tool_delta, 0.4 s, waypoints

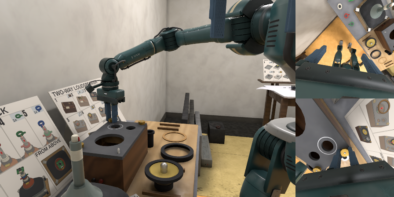R -146 270 797, 0 100 0, -79 0 61, 23. L 131 -27 285, 0 100 0, -38 0 93, 110. Base. Camera 417, 0 23 97, 100 1 0

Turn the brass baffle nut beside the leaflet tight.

R499500500500500512477 L500500500 B500500500
